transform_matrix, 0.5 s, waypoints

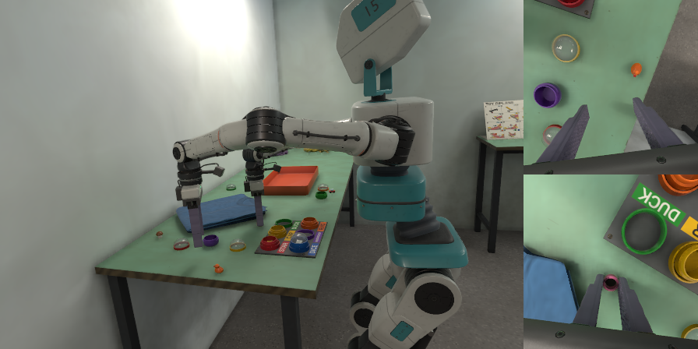R 494 -30 18, -1 0 -100, -35 94 0, 25. L 583 275 88, 0 0 -100, -41 91 0, 73. Base. Camera 104 1090 485, 30 -92 -24, -95 -29 -9
right matrix: -0.935 -0.354 -0.006 0.494 -0.354 0.935 0.001 -0.030 0.005 0.003 -1.000 0.018; gripper: 0.025
left matrix: -0.912 -0.409 0.000 0.583 -0.409 0.912 0.005 0.275 -0.002 0.005 -1.000 0.088; gripper: 0.073
base: 0.000 0.000 0.000

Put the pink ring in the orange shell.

right matrix: -0.936 -0.353 -0.005 0.491 -0.353 0.936 0.002 -0.031 0.004 0.003 -1.000 0.025; gripper: 0.020
left matrix: -0.912 -0.410 0.001 0.612 -0.410 0.912 0.003 0.161 -0.002 0.002 -1.000 0.070
